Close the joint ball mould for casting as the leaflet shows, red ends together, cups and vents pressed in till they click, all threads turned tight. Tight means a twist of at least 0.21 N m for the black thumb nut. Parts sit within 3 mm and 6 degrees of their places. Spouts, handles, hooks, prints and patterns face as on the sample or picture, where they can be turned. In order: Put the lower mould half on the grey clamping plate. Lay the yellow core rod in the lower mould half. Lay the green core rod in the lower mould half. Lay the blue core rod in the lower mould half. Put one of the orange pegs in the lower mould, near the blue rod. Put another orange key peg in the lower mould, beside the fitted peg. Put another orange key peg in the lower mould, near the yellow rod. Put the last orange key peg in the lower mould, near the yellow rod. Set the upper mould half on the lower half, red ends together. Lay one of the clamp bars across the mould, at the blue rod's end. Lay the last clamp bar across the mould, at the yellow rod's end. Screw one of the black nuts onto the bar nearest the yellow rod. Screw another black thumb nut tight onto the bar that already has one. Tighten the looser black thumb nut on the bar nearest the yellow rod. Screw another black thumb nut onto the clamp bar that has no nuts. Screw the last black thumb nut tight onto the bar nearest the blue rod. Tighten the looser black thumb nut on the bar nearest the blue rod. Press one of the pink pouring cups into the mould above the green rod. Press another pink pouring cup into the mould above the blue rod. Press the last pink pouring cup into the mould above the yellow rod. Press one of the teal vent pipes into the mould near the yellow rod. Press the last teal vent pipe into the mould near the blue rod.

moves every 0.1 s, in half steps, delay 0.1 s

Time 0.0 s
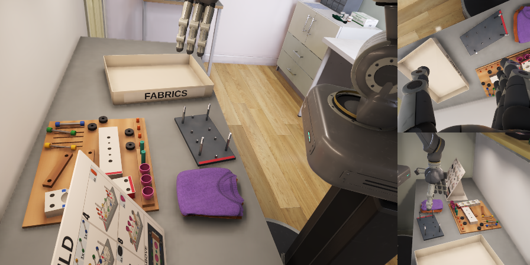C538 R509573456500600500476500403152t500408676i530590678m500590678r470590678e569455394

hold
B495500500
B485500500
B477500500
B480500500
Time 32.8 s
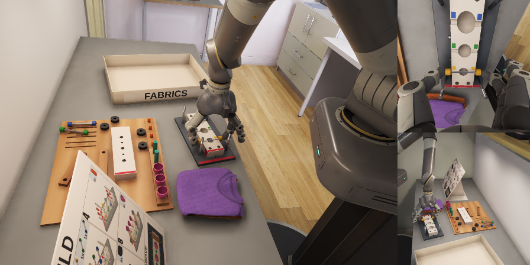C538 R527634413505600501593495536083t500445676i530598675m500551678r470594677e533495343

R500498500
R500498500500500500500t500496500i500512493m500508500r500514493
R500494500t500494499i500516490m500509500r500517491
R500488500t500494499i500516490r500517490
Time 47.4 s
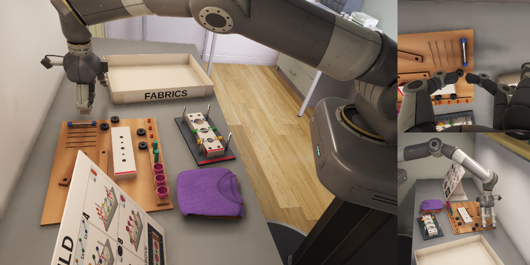C538 R430625423501600502485498599013t500478658i530624658m500514659r470620661e513528376

R477540502499490503500t500503498i500495504m500494497r500501499
R492530501t500502500i500501500m500501500r500503497
R497516499r500503497
Rr500503497
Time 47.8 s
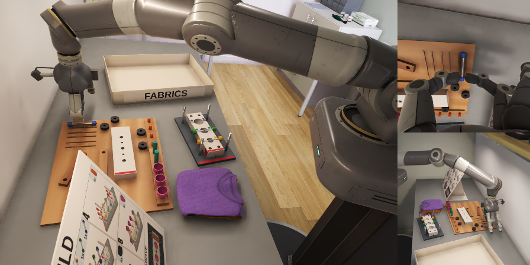C538 R424634423500600502476498597008t500481657i530622659m500512658r470619662e511539382

Rm500502501r500503497
Rr500503497
hold
hold
R502512499
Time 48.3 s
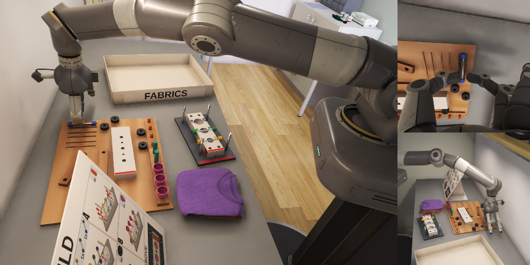C538 R424634423499600502476498597011t500482658i530625657m500516660r470616664e511539382

R502524499500502500500r500506495
R502532499
R500532500
R500522500r500505496
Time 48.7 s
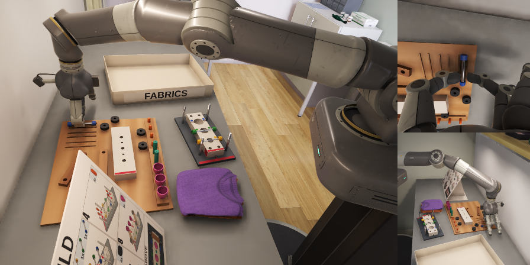C538 R424639423500600502477498597011t500482658i530625657m500516660r470617664e511542382

R500514500r500505496
Rr500505496
Rr500504496
Rr500503497
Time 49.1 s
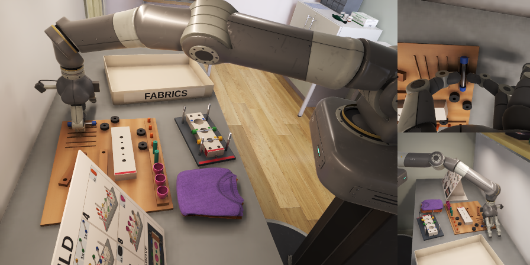C538 R424643423500600502477498597011t500482658i530625657m500516660r470622660e510544383

hold
Rt500504500m500496500
Rt500505500m500495500
Rt500505500m500495500
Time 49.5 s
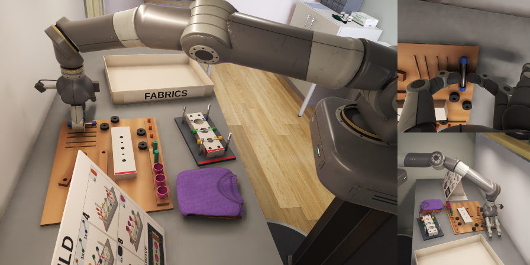C538 R424643423499600502477498597010t500482658i530625657m500516660r470624657e510544383

Rt500504500m500495500
Rt500504500m500495500
Rt500504500
Rt500501499i500499501m500497498r500499501
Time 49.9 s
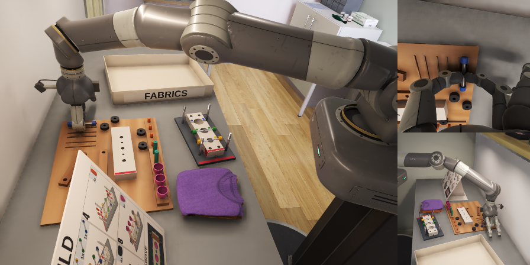C538 R424642423499600502477498597000t500487658i530625657m500510661r470624657e510544383

Rt500502497i500494505m500494496r500494505
R501500502t500504496i500493506m500491494r500493506
R501484502i500493506r500492506
R504466500t500506497i500492506m500491495r500492506
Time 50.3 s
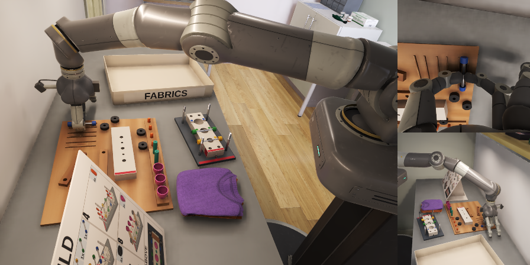C538 R424642423499600502477498597000t500486658i530621660m500510660r470620661e510544383

R523446498i500492506r500492506
R545434496500498500500i500492506r500492505e513406455
R567440496i500492505r500492505e521398447
R581456499502496499500t500506496i500492505r500492505
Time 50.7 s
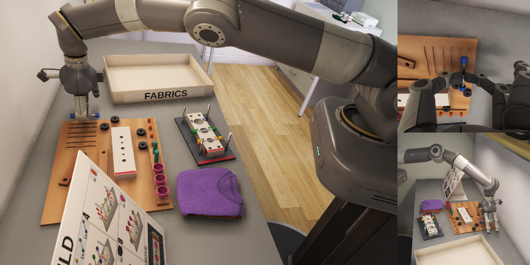C538 R429632423499600501476498597000t500487658i530612667m500510660r470611667e512530377

R592468499499496498500i500492505r500492505
R599474501499496498500i500492505r500492505
R602478504499496498500r500492504
R601484507499496496500
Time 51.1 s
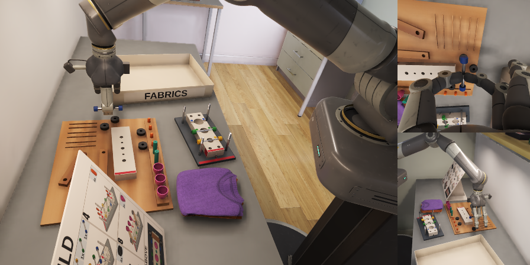C538 R449624423498600502474498596000t500487658i530603673m500510660r470602673e520509369

R602490510500496496500
R601492513501496497500r500497501
R602494515499496498500e537450503
R601498519499496498500e535458508
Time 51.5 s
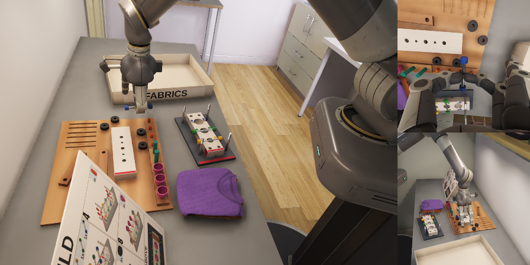C538 R471621425499600502471498596000t500487658i530599675m500510660r470596676e529493368

R600504522499496498500
R601506524499496498500
R599508524499496498500
R596514528499496498500
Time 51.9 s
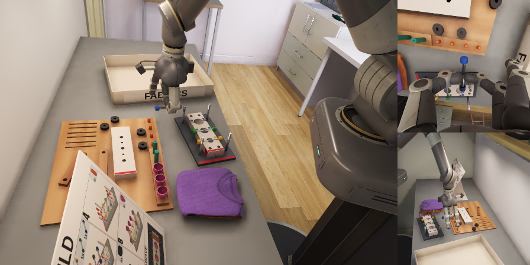C538 R494622429499600501467499595000t500487658i530599675m500510660r470594676e538484371

R587522527
R578528526499498498500
R557534519499498498500
R532540511
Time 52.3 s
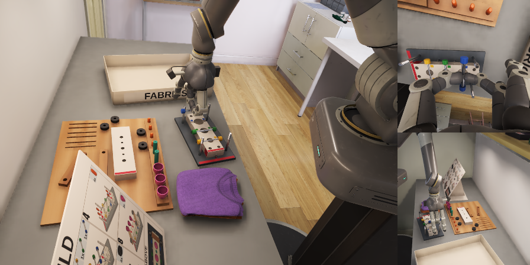C538 R514626435499600501465499594000t500487658i530599675m500510660r470594676e543480380

R513536506
R503524501
R499510498
R500502500
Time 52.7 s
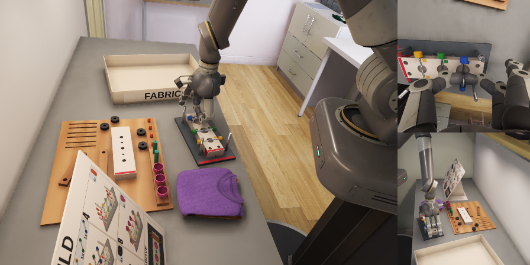C538 R518634437500600500465500594000t500487658i530599675m500510660r470594676e540483385

hold
hold
R500500500
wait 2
R499508498500498500500
R501518497
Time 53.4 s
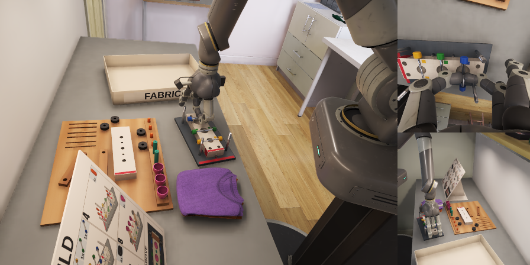C538 R518634437500600500465500594000t500487658i530599675m500510660r470594676e540483385

R500518500501498502500
R500512500
R502506499
hold
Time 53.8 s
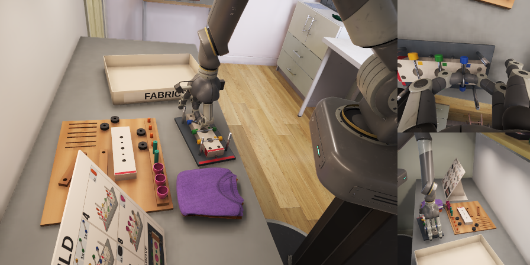C538 R518637437499600501463499593000t500487658i530599675m500510660r470594676e539485387

hold
Rt500503498m500495497
Rt500500501m500499500
Rt500498500m500501500
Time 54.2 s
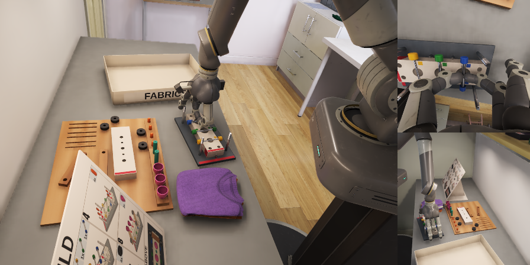C538 R518638437499600501463499593000t500487658i530599675m500510661r470594676e539485387

Rt500497500m500503500
Rt500495500m500505500
Rt500493500i500507496m500508500r500509496
Rt500493500i500514491r500517491
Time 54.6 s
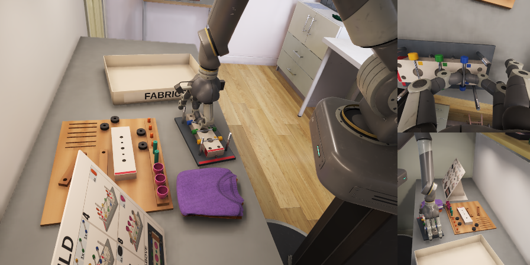C538 R518638436499600501463499593005t500484658i530599675m500513660r470595676e539485387

Rt500494500i500518488m500506500r500517491
Ri500517487m500504500r500516490
Rt500497501i500513490r500515489
Ri500508493r500512491
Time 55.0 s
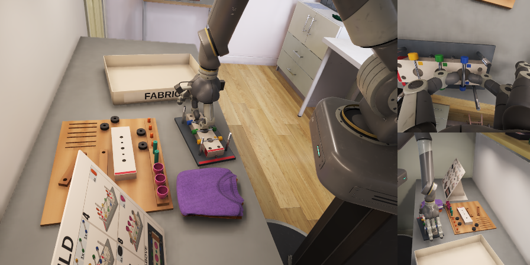C538 R518638436499600501463499593017t500479657i530618663m500519660r470614666e539485387

R500498500t500501501i500505496m500499500r500508493
R500488500t500504499i500499501m500495498r500502498
R498474501t500507498i500492506m500492497r500496503
R486454497500498500500i500493506m500492496r500493506
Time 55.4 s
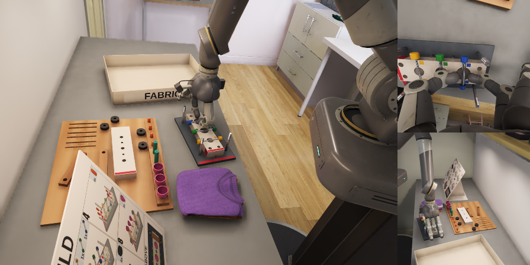C538 R518636436499600501463499593014t500480657i530623658m500517659r470621660e539484387

R467434491500492500500t500500501i500503497m500501502r500505495
R442432483499484498500r500510492e512482453
R419448477499476498500r500509492e494498457
R400470474499472498500
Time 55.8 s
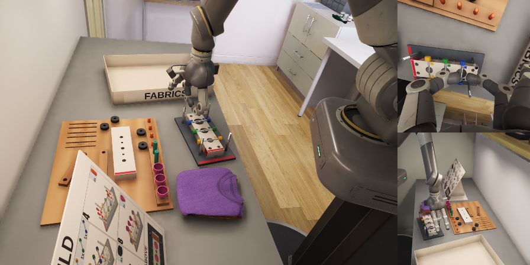C538 R509622434499600500455499589010t500482658i530623658m500516660r470623659e543479379

R396490473499470498500m500501500
R400512474499472498500
R410530477500476500500
R429544482501480502500
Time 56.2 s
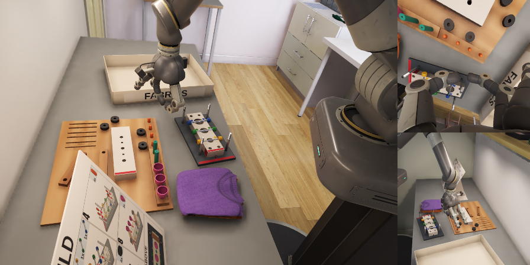C538 R486622428501600500437501578013t500481658i530624657m500517660r470625657e537485375

R457550488501488502500
R479544495501494502500
R493532498
R500516500
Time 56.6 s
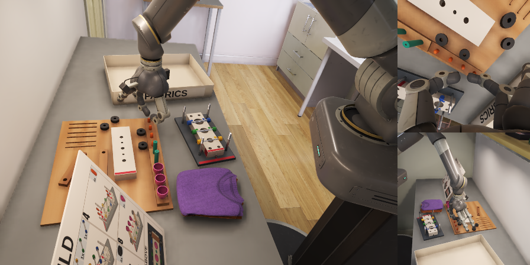C538 R477632426501600500430500572013t500481658i530624657m500517660r470625657e529494375

R502506499
hold
hold
R501508502
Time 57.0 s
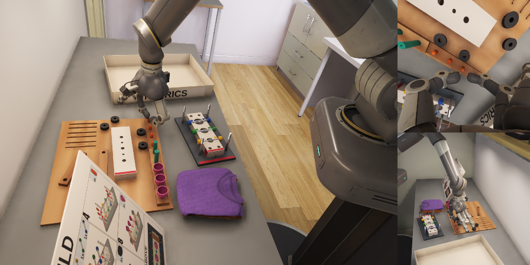C538 R478633426500600500431500572013t500481658i530624657m500517660r470625657e528495376

R502520499498500501500
R502526499
R500526500
R500520500
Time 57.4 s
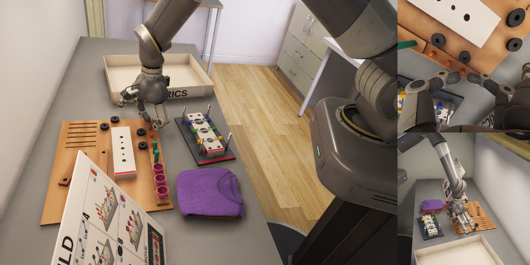C538 R478638426500600499431500572013t500481658i530624657m500517660r470625657e527497377

R500512500
hold
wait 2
Rt500505500m500495500
hold
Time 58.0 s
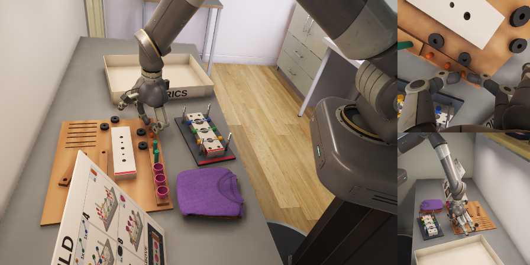C538 R478640426500600500431500572013t500481658i530624657m500517660r470625657e526499378

Rt500505500m500495500
Rt500504500m500495500
Rt500504500m500495500
Rt500499500m500499500
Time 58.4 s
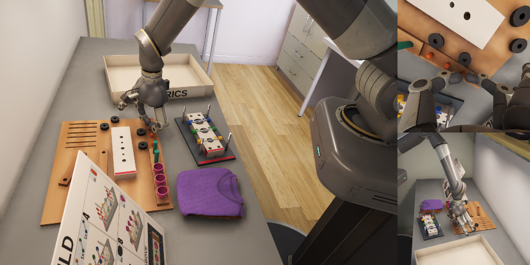C538 R478640426500600500431500572003t500486658i530624657m500512660r470625657e526499378

Rt500501498i500498502m500497497r500498502
Rt500503497i500495504m500494496r500493506
Rt500504497i500493506m500493496
Ri500492506r500492506
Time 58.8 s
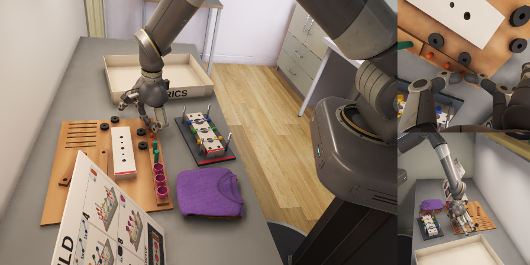C538 R478640426500600499431500572003t500485658i530623658m500511660r470623658e526499378

R500492500t500505497i500492506m500492496r500492506
R500476500i500492506r500492506
R511456502500498500500i500492505r500492505
R529436508500492500500i500492505r500492505
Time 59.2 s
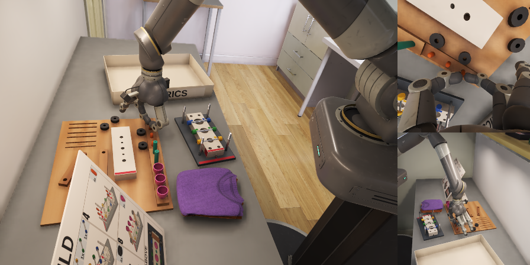C538 R478638426500600499431500572002t500485658i530614665m500511660r470613666e527497378

R555434515500484500500i500492505r500492505
R580450519500478500500i500492505r500492505e552442508
R592470523500474500500i500492504r500492505
R593484531499470498500i500491504r500493504
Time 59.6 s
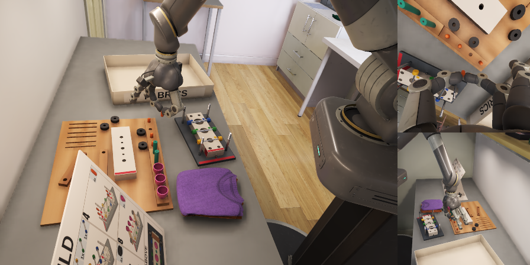C538 R489625428499600500423499564002t500485658i530604671m500511660r470604672e537485378

R585498545501472497500i500493504
R569512557501476497500
R546524553499480498500
R523534538499488498500
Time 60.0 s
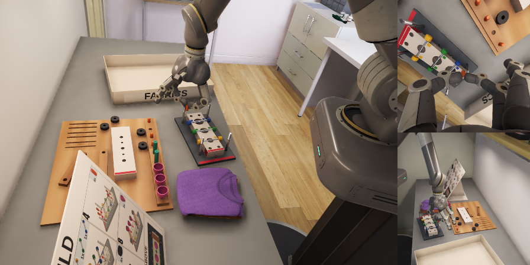C538 R508624438499600500411499546002t500485658i530596676m500511660r470598675e546478387

R510532522
R503524507
R500514500
R500506500
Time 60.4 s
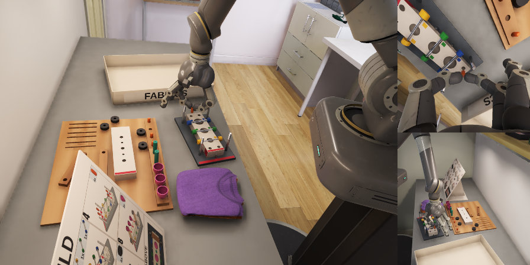C538 R511630443500600500409500541002t500485658i530595677m500511660r470598676e543482394

hold
hold
hold
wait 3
R499508498498498501500
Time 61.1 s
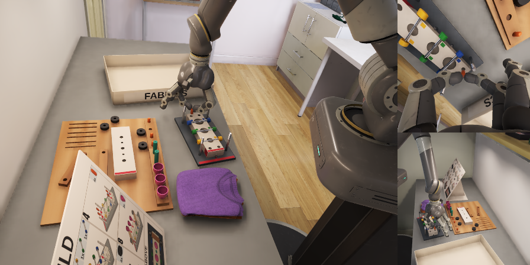C538 R511631443500600500409500541002t500485658i530595677m500511660r470598676e543483394

R499516498
R500520500497500499500
R499520498
R499516498
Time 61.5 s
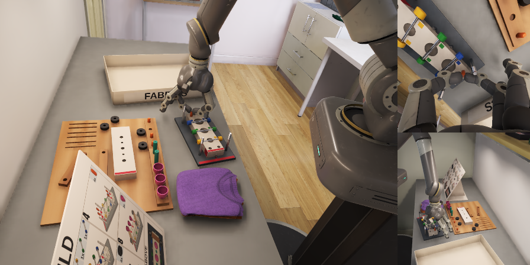C538 R511635443500600498409501541002t500485658i530595677m500511660r470598676e542484396

R500512500
hold
hold
hold
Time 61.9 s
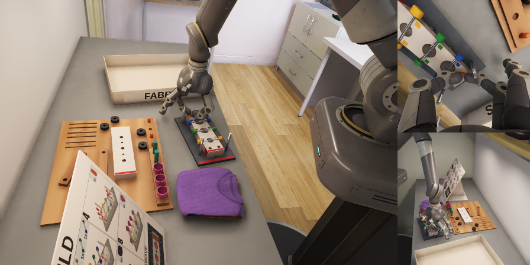C538 R511636443500600498409501541003t500485658i530595677m500511660r470598676e541486397

R500500500
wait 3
Rt500503498m500495498
Rt500501500m500499500
Rt500499500m500501500
Rt500497500m500503500
Rt500495500m500504500
Rt500495500m500505500
Rt500497500i500514492m500504500r500513492
Rt500499500i500517491r500520488
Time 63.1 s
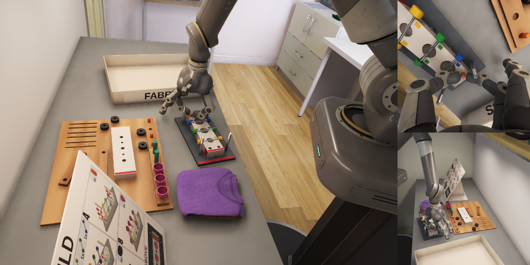C538 R511636443500600498409501541011t500481658i530595676m500515660r470598675e541486397

Ri500519489r500520487
Ri500516489r500514490
hold
Ri500507494r500508493
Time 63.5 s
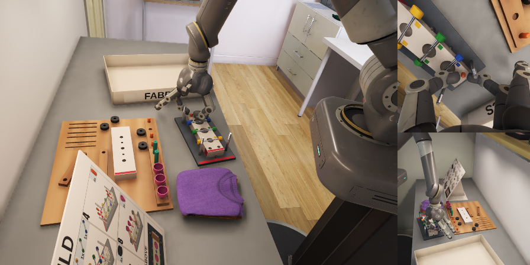C538 R511636443500600498409501541013t500480658i530617664m500517660r470618663e541486397

R500492500i500506495r500505496
R500478500r500504496
R496460495500506500500
R487436488500518500500i500502498
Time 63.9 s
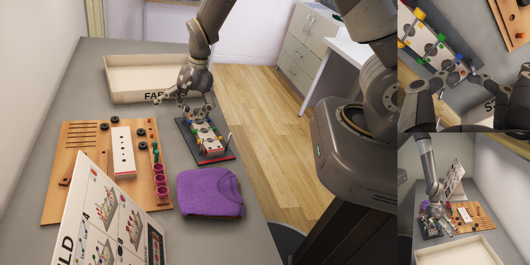C538 R511633443500600498409501541013t500480658i530624658m500517660r470623658e542484396

R474424478500534500500i500501499
R461434466502552499500
R451452456501564497500
R448470453499568498500
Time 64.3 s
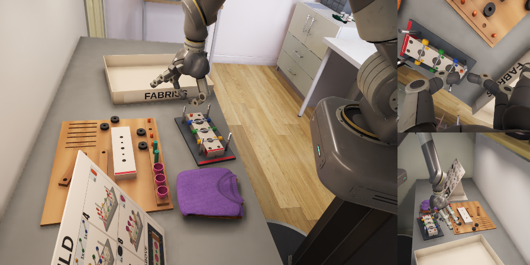C538 R504618437499600499426500568013t500480658i530625657m500517660r470624657e546478385

R449484455500568500500
R449494455500568500500
R448506453500566500500
R451518455500566500500e462538440
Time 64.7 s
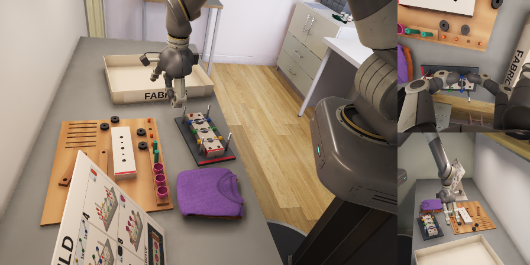C538 R493615427500600499471501596013t500480658i530625657m500517660r470624657e542480372

R452530458500566500500e459548443
R455548461502560499500e457554454
R465558469500548500500e460554468
R478556481501528502500e468544484
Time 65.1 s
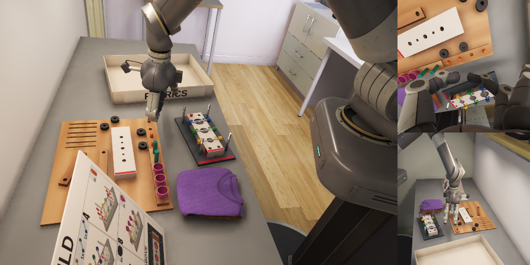C538 R482624418501600500518500598013t500480658i530625657m500517660r470624657e532490360

R491548493501514502500
R497532497
R500518500
R500508500
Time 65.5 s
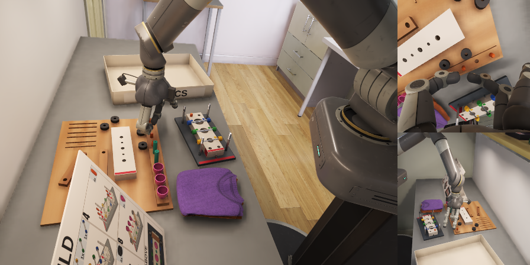C538 R480633416500600500528500596013t500480658i530625657m500517660r470624657e527498358

hold
hold
R501508502
R501518504
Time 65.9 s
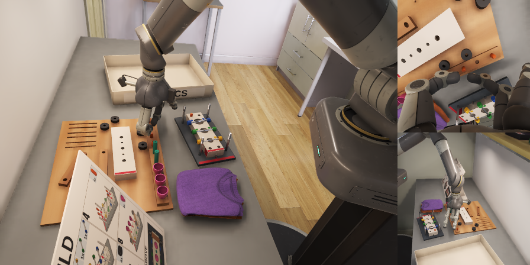C538 R480633416500600500528500596013t500480658i530625657m500517660r470624657e526499358

R501526504
R500526500
R502520499
R500510500
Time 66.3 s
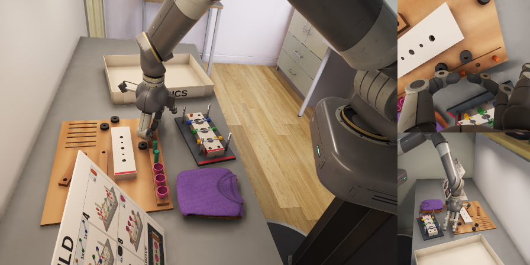C538 R480639416500600500528500596013t500480658i530625657m500517660r470624657e524501359

R500504500
hold
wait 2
Rt500505500m500495500
hold
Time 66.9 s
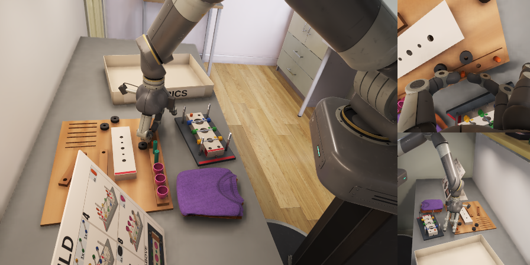C538 R480640416500600500528500596013t500480658i530625657m500517660r470624657e524502360

Rt500505500m500495500
Rt500504500m500495500
Rt500504500m500495500
Rt500504500m500495500
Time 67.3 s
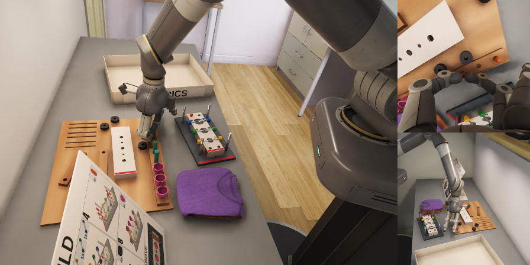C538 R480640416500600500528500596003t500485658i530625657m500511661r470624657e524502359

R500490500t500501498i500499501m500497498r500499501
R500474500t500502497i500496504m500494496r500495505
R507448506t500504496i500493506m500492494r500493506
R518424514i500492507r500493506
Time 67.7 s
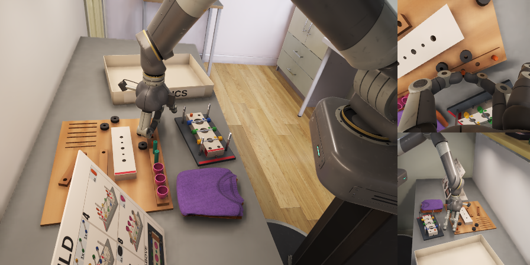C538 R480636416500600500528500596002t500485658i530623659m500511661r470623659e525500359

R536416527500504500500t500506497i500490508r500492506
R558426544499506498500i500492506m500492496r500492506
R571446558499508498500r500492506
R578466564499508498500i500496503r500492505
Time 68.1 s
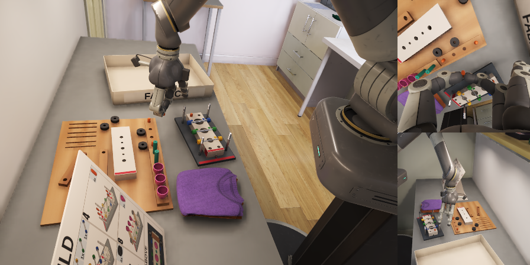C538 R490619424499600500531500595002t500485659i530612668m500511661r470613666e534489360

R583484567499508498500i500497502r500492505e516478537
R586502568499510498500e507488542
R580520564500510500500m500491495r500493504e501498547
R571538557500508500500
